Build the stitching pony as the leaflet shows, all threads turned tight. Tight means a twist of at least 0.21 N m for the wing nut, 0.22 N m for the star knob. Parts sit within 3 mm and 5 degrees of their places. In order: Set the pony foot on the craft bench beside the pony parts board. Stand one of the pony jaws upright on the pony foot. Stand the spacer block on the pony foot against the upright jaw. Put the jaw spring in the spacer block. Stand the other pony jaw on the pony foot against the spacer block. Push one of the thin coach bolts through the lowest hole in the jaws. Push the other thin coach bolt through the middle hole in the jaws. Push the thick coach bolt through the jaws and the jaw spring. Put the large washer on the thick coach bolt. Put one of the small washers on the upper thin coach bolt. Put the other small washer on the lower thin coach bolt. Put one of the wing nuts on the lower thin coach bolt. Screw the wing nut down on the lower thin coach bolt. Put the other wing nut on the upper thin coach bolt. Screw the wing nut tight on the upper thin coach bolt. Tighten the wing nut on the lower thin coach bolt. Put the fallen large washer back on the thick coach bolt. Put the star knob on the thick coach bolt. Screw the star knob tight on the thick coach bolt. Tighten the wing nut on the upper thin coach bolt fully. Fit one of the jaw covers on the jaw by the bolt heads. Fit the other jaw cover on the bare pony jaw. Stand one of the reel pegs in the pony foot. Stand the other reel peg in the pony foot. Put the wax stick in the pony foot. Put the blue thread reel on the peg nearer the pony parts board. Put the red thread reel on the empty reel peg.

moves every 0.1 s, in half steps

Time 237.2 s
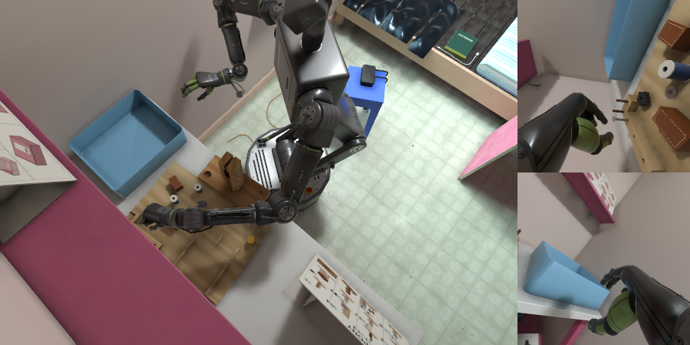C569 R433791449429566476438425478067t515506625i524587626m506588626r490540566l479539560e469748536 L404785311442573463572524434008t515469624i515437625m506456575r490460567l479461560e521764323

L432532501467508494500
L432534504469508494500
L443530509473508495500
L459520511479506497500
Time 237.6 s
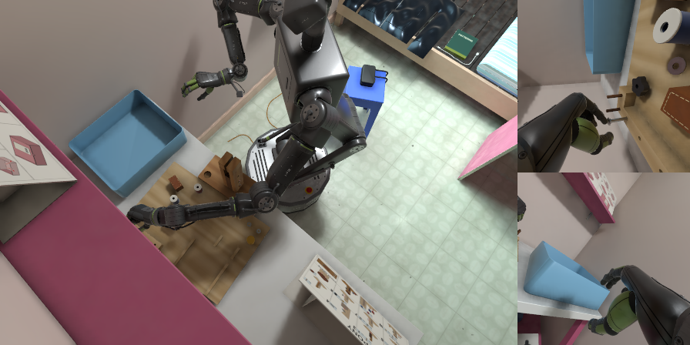C569 R433791450429566476438425478067t515506625i524587626m506588626r490540566l479539560e469748536 L389791310442565451568506427008t515469624i515437625m506456575r490460567l479461560e506760331

L481516508
L493508505496500499500
hold
L502496504
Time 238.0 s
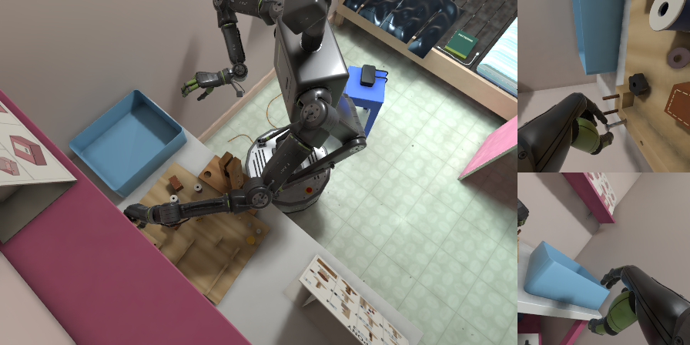C569 R433791449429566475438425478067t515506625i524587626m506588626r490540566l479539560e469748536 L387794311443564448567501426008t515469624i515437625m506456575r490460567l479461560e502759333

L504498503
L504512501504502501500
L504524501508502503500
L504528501508500501500
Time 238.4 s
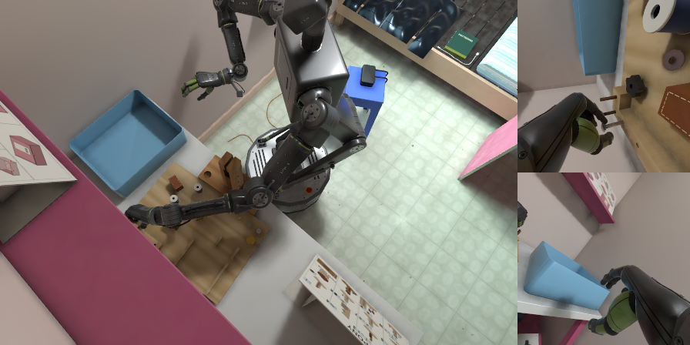C569 R433791450429566475438424478067t515506625i524587626m506588626r490540566l479539560e469748536 L387796311442565451567504426008t515469624i515437625m506456575r490460567l479461560e502760334

L502524502
L502520502
L502516502
hold
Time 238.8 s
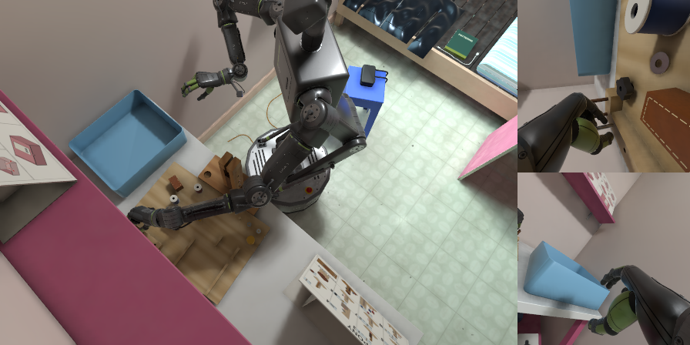C569 R433791450429566475438424478067t515506625i524587626m506588626r490540566l479539560e469748536 L387802312442566452567505426008t515469624i515437625m506456575r490460567l479461560e502761335

L502500502
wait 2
L502496500
hold
Lt500496500i501504500
hold
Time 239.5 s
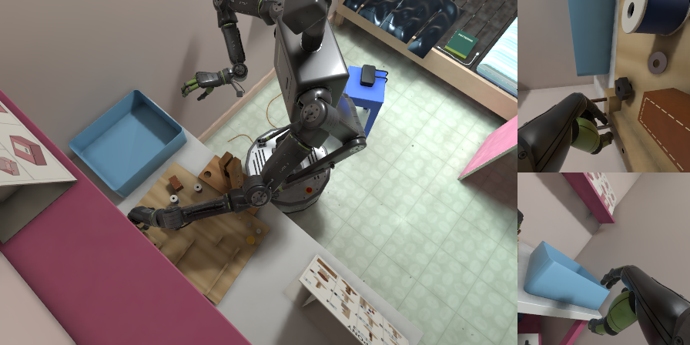C569 R433791450429566475438425478067t515506625i524587626m506588626r490540566l479539560e469748536 L387802312442566452567505426005t515468624i516439625m506456575r490460567l479461560e502761336

Lt500496500i501504500
Lt500496500i500504500
Li500504500
Lt500496500i500504500
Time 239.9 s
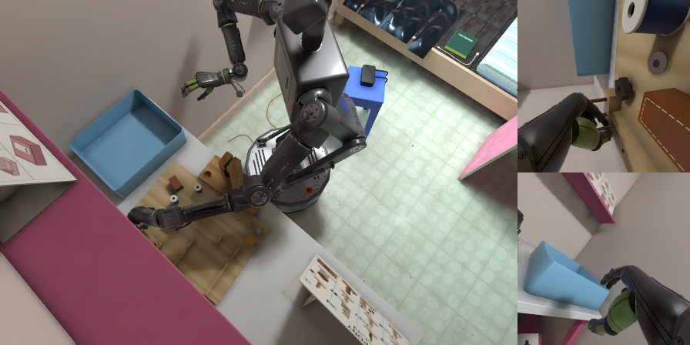C569 R433791450429566475438424478067t515506625i524587626m506588626r490540566l479539560e469748536 L387802312442566452567505426000t515464624i516443626m506456575r490460567l479461560e502761336

Lt500496500i500501500
Lt500498499i500503499r500500499
Lt500495498i501507497m500500497r500500497l500500498
Lt500495498i501509497
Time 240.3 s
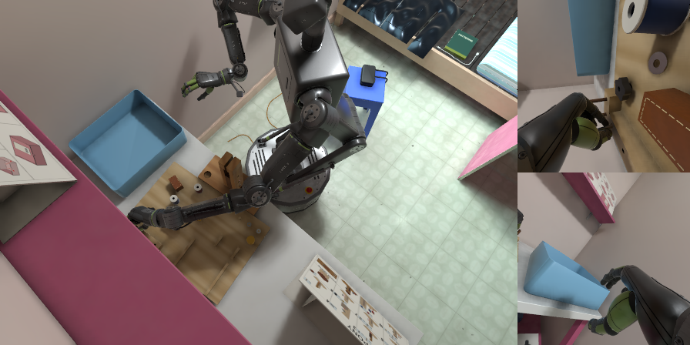C569 R433791450429566475438425478067t515506625i524587626m506588626r490540566l479539560e469748536 L387802312442566452567505426000t515463624i516444625m506456573r490460565l479461559e502761336

L502490502t500493498m500500497r500500497l501500497
L502476502i501507498m500500497r500500497l501499497
L502466500t501493498m500500497r500500497
L502464502m500500497r500500497l500500498
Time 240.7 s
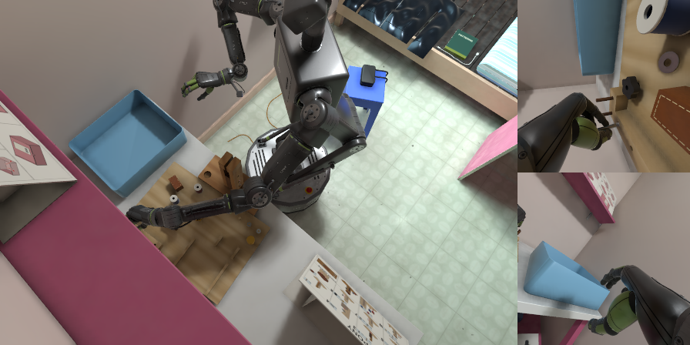C569 R433791450429566475438424478067t515506625i524587626m506588626r490540566l479539560e469748536 L387797311442566452567505426000t515462624i516444625m506456569r490460561l479460556e502761334

L502464502m500500497r500500497l500500498
L502464502
L502464500m500500497r500499498l500499498
L502462502
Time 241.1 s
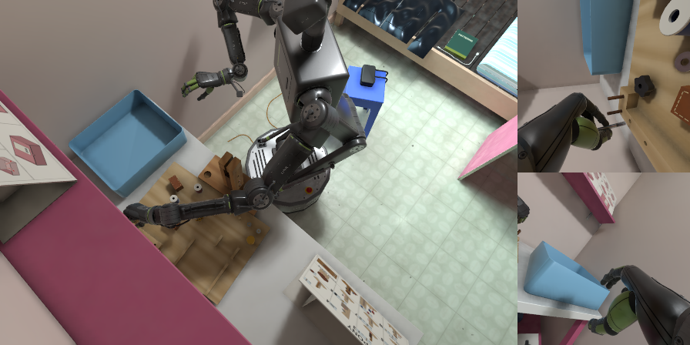C569 R433791450429566475438425478067t515506625i524587626m506588626r490540566l479539560e469748536 L387790311442566452567505426000t515463624i516444625m507456566r490459559l479460553e503759332

L502458502
L502454500m500500499r500499499l500499499
L502462500
L502480502
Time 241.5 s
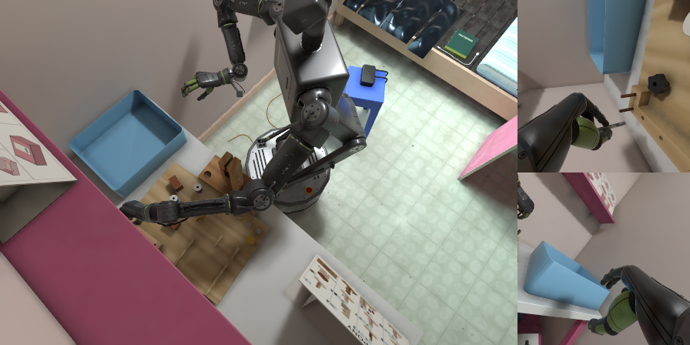C569 R433791450429566475438424478067t515506625i524587626m506588626r490540566l479539560e469748536 L387782311442566452567505426000t515463624i516444625m507456565r490458558l478459552e503756330

hold
hold
R493480479501504506500 L515484508508496501500
R482462456503508512500 L532470514516492500500
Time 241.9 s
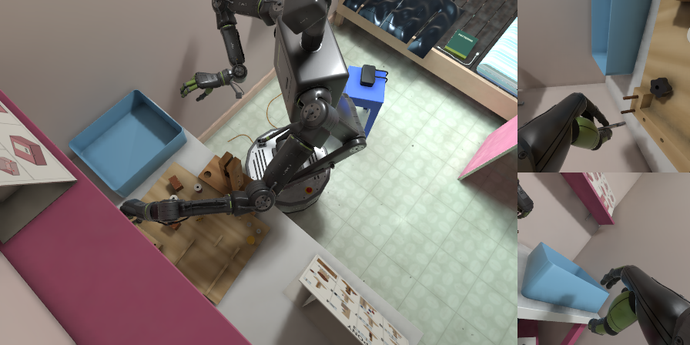C569 R432788446426564477440423479067t515506625i524587626m506588626r490540566l479539560e468748534 L389780313443567453568508428000t515463624i516444625m507456565r490458558l478459552e504757329

R468446439 L549456520522488499500
R462440436500500502500e461482448 L562446529526486499500
R466450452499496494500 L568440532526486501500
R476468473497492490500 L564442530526486499500
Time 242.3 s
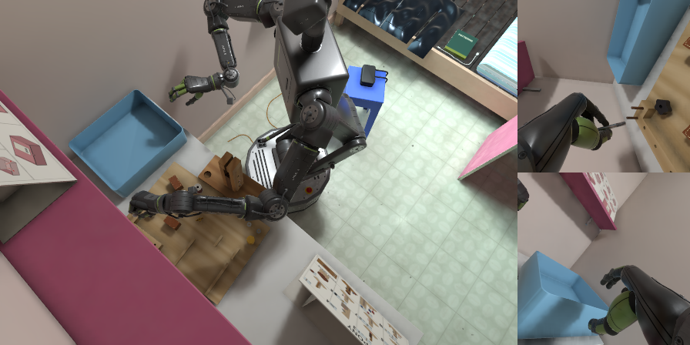C569 R424778435427564477440424478067t515506625i524587626m506588626r490540566l479539560e460746524 L402770318447576461575520437000t515463624i516444625m507456565r490458558l478459552e515759323

R489484489497494492500 L549454524522488499500
L532470516516490498500
L515484508510494499500
L504492503
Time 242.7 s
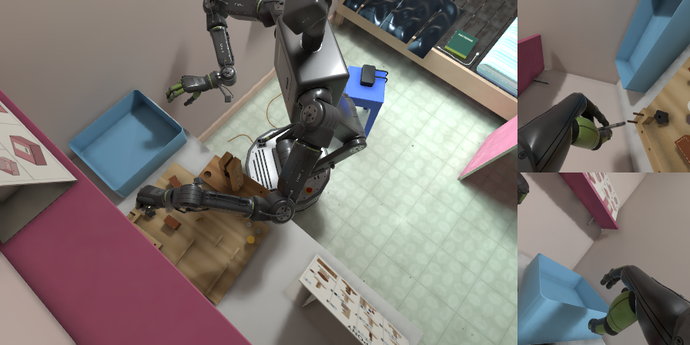C569 R423777434429566475438425477067t515506625i524587626m506588626r490540566l479539560e460744525 L408764320450580466579526445000t515463624i516444625m507456565r490458558l478459552e519759321

hold
hold
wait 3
R500498504 L502496502
hold
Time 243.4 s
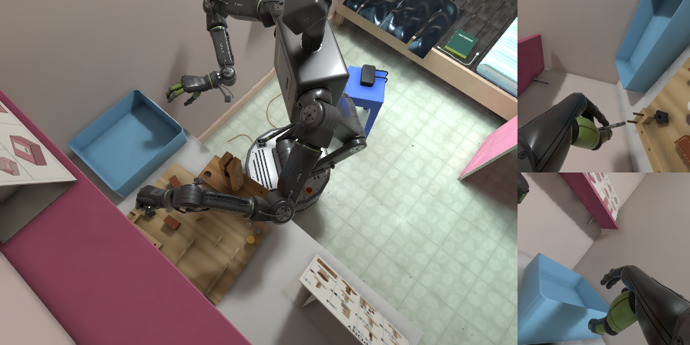C569 R423777434429566475438425477067t515506625i524587626m506588626r490540566l479539560e460744525 L408764320450580466579526445000t515463624i516444625m507456565r490458558l478459552e519759321

hold
hold
B499500503
B496499512
B492497525
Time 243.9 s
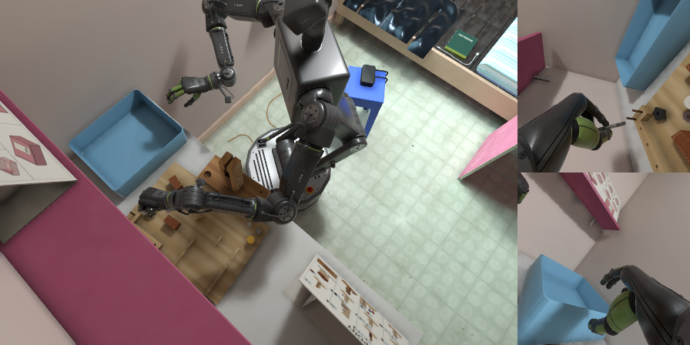C569 R423777431430566474439425476067t515506625i524587626m506588626r490540566l479539560e459744524 L411764318451580465580526446000t515463624i516444625m507456565r490458558l478459552e522759321

B488495538
L506494503 B484493550
B481492559
B478491566
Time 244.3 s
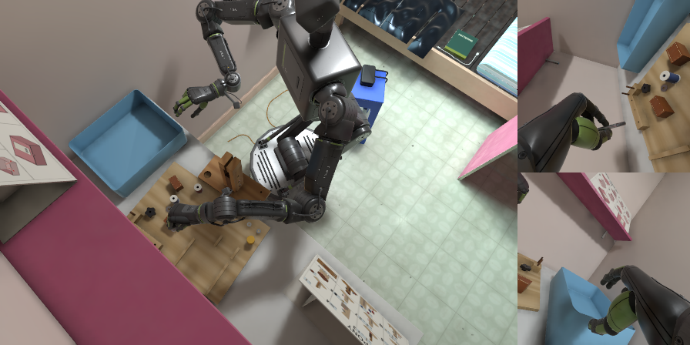C569 R433777417435566463443425467067t515506625i524587626m506588626r490540566l479539560e454744515 L439764302457580457588526460000t515463624i516444625m507456565r490458558l478459552e545759322

B477491572
B476490575
B476490575
B477490573
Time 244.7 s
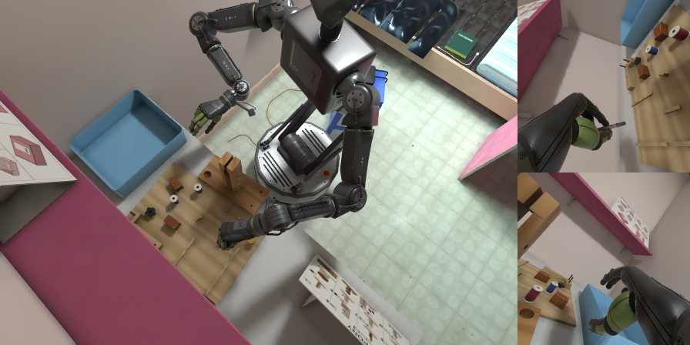C569 R449777398444566449452425455067t515506625i524587626m506588626r490540566l479539560e448744499 L481764288468580449595526480000t515463624i516444625m507456565r490458558l478459552e579759331

B479491568
B481492561
B483494551
B487495541
